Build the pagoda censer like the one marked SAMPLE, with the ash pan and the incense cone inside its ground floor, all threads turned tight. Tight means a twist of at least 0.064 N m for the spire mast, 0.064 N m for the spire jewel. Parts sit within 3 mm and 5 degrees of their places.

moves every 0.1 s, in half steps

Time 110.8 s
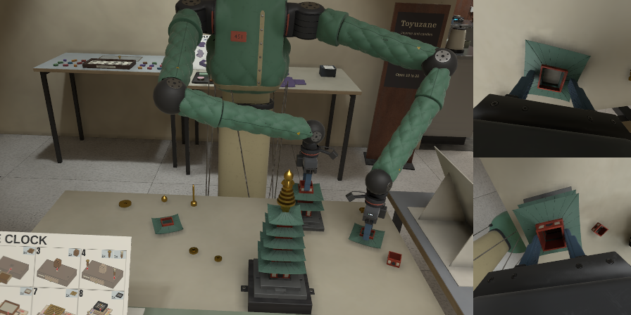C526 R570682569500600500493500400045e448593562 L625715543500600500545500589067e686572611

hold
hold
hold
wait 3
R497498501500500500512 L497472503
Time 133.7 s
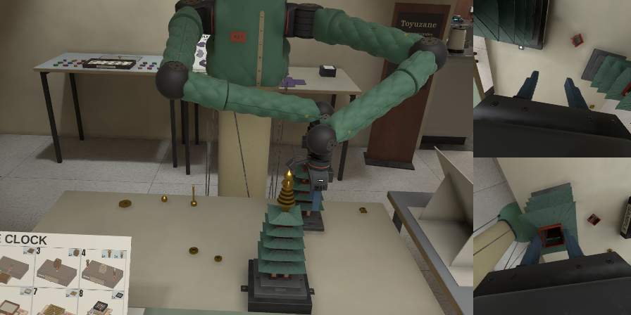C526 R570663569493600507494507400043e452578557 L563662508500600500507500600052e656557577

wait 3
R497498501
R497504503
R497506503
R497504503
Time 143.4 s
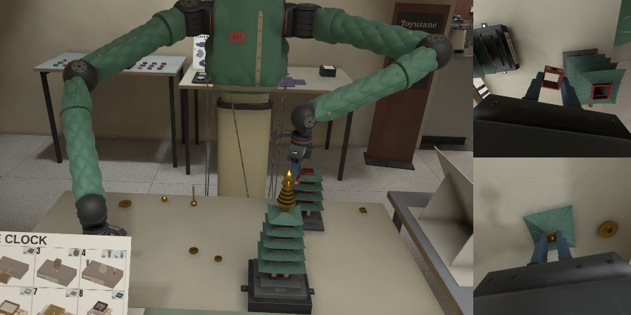C526 R398714492500600500500500400017e367587593 L554656544494600497537505593035e666557585

L558424593499468504500e573474572
L561436598499468504500e576482582
L560448593499470504500e566486581
L547480576501476503500
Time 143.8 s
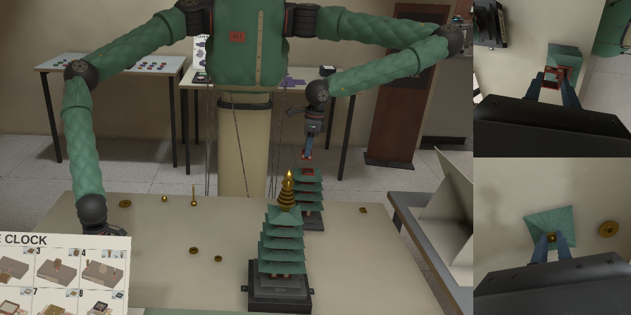C526 R398714492500600500500500400017e367587593 L567644564492599493514508599035e683551604

L533512555501484503500
L518544529500490500500
L506562513500492500500
L501554503
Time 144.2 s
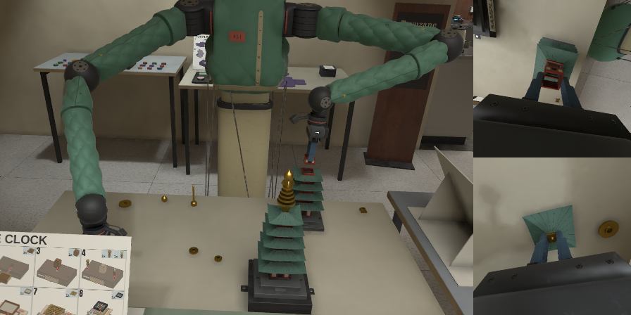C526 R398714492500600500500500400017e367587593 L570654569492599493507507600035e687556610

L501538503
L501518504
hold
hold
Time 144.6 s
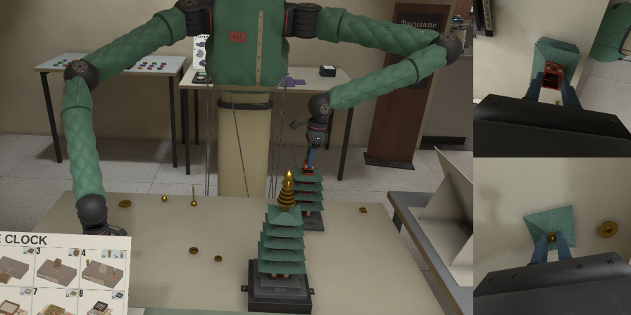C526 R398714492500600500500500400017e367587593 L570658569492599493507508599035e687559610

hold
L499498502
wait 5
R497496503
hold
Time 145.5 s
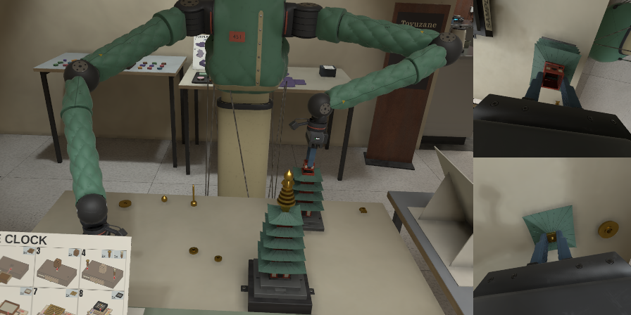C526 R398714492500600500500500400017e367587593 L570658569492599493507508599035e687559610

hold
hold
L499498502
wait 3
L499502504
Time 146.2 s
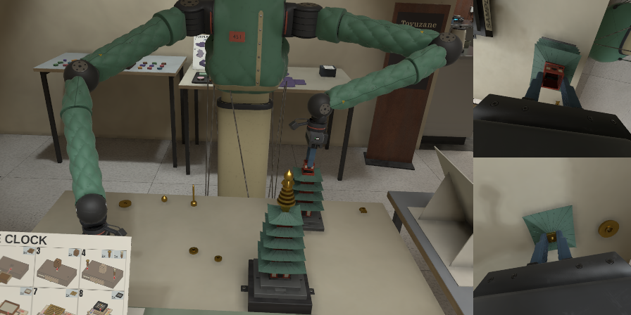C526 R398714492500600500500500400017e367587593 L570658569492599493507508599035e687559610

L499506504
L501508503
L501506503
L503502505
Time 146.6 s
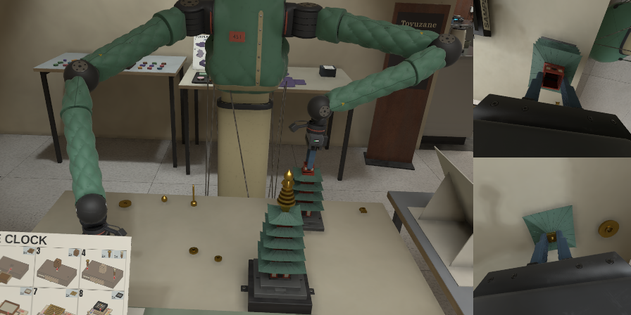C526 R398714492500600500500500400017e367587593 L570661569492599493507507600035e686560609

L501500504501500498500
L499500502504500495500e481494473
L498502499508500490500
L498502499510500489500
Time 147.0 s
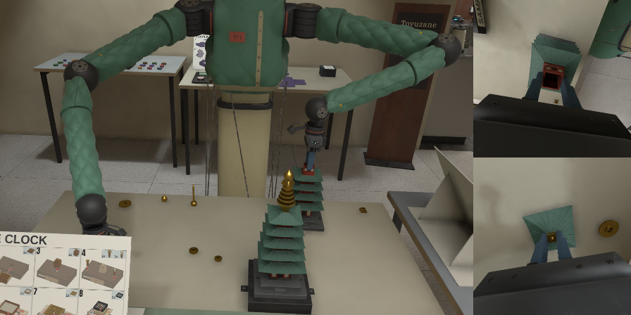C526 R398714492500600500500500400017e367587593 L570661569497600497507503600035e684559606

L498502499507500492500
L499504502
L499508504
L501506503500500500500
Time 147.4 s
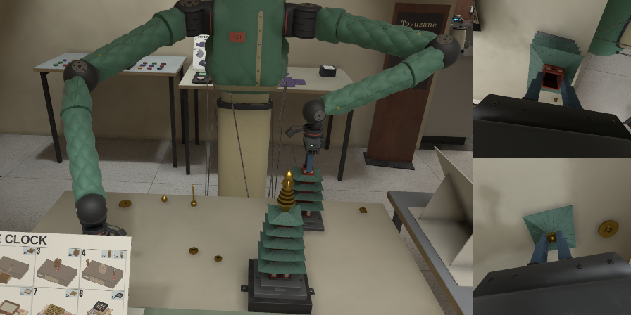C526 R398714492500600500500500400017e367587593 L570663569500600499507501600035e682559603

L501502503
hold
L499498502
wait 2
R501476503 L501498503500500500512
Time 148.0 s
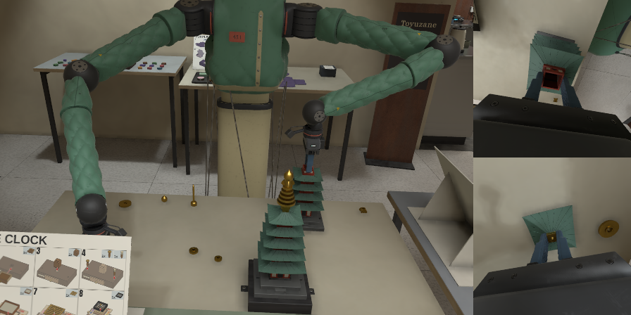C526 R398714492500600500500500400017e367587593 L570663569500600500507500600035e682560603

R507454504
R529442514
R556442529
R584442540e502476488
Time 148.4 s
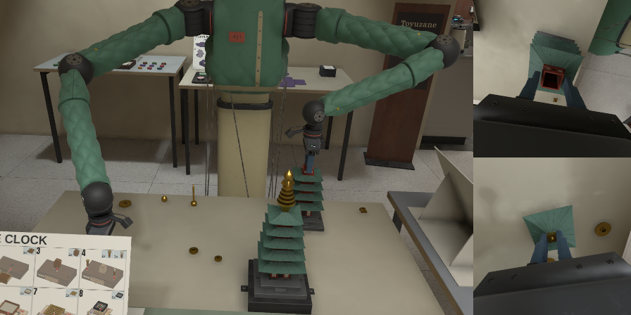C526 R405704495500600500500500400017e362581595 L570663569500600500507500600047e682560603

R601446546503502499500e506474487 L501494503
R612448549e515484480 L502476501
R615450552e518488478 L503456497
R615450552503502497500e519490479 L514450483
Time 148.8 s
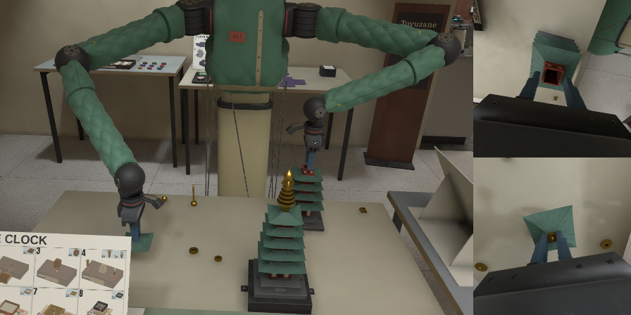C526 R428693505500600501499501400017e362574594 L570659569500600500507500600047e683557604

R613452554e525494475 L528458465
R612454551e531494470 L551474439
R615454552503502499500e536500468 L570486415
R615454552503502497500e538500466 L578494401
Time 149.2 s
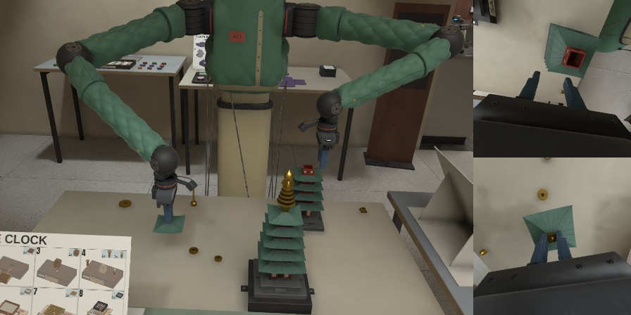C526 R453683517502600502498502400017e365572590 L581653555500600500507500600047e687553609

R612454551e541498465 L578500401
R614454552501500496500e546498462 L578504403
R611456553503502497500e554500459 L572508410
R609456552e558502458 L557518428
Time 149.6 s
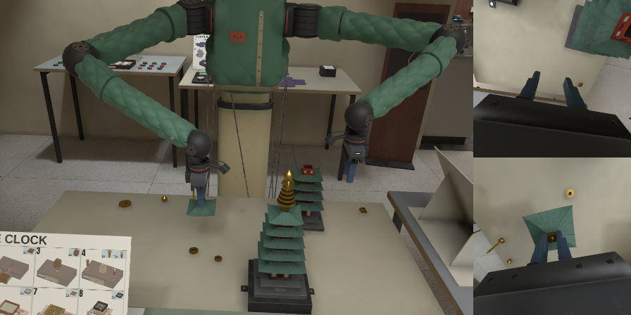C526 R478674528504600504497504400017e374570582 L598654534499600500507500600047e688551610

R609454552e562504457 L540528450
R613454554501502498500e567504457 L521532473
R609458552503502497500e571506458 L504528495
R611456553e575502457 L497514501
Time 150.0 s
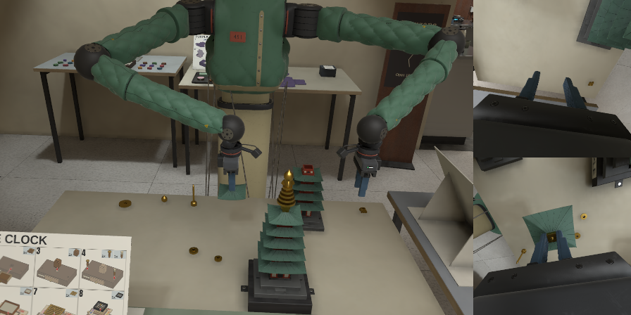C526 R503665539505600505496505400017e386570574 L604662526499600500507500600047e686554608

R611454553501502498500e581502457 L497502503
R609456552501502498500e585506460
R613458554501502496500e593506461
R611458553e596506464
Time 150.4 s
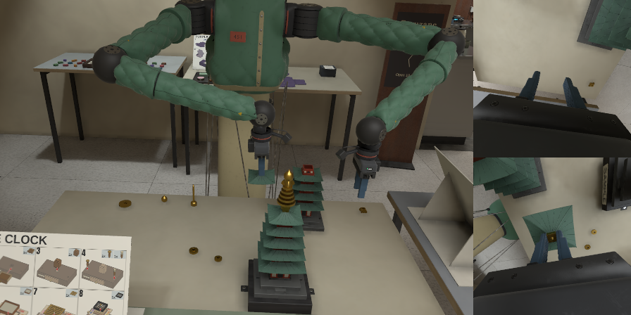C526 R528657550506600506494506400017e404569565 L604662526500600500507500600047e686554608

R609458552503500497500e599504467
R611460553e602504470
R609462552501502498500e607506474
R605468551501502498500e604508479
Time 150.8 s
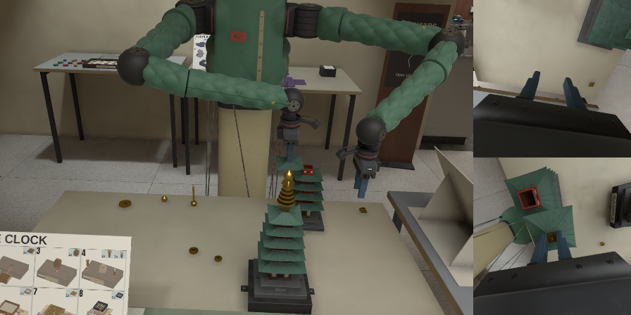C526 R553649561507599507494508400017e425569559 L604662526500600500507500600047e686554608

R595476546e595508485
R565498534e570518493
R534518519e542522499
R512528508
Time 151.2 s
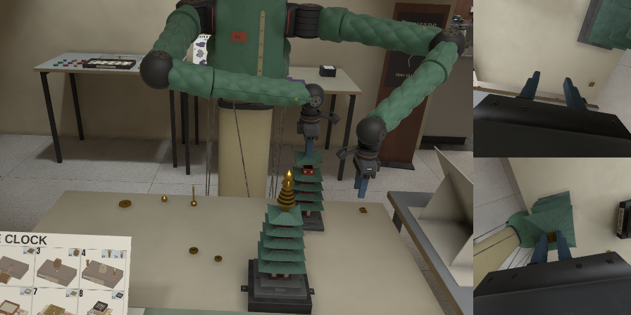C526 R569649569507599508494508401017e440571557 L604662526500600500507500600047e686554608

R499526502
R495514503
hold
hold
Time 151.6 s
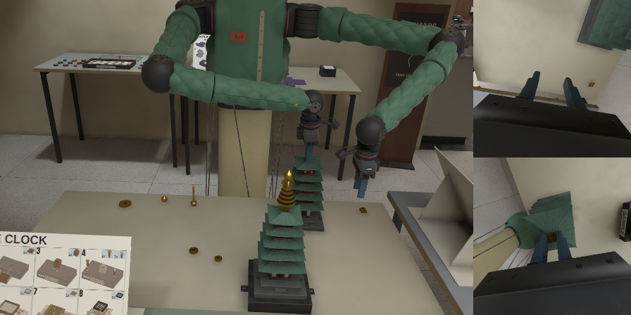C526 R569653569508599507494508401017e441573557 L604662526500600500507500600047e686554608

hold
R499496502
hold
hold
hold
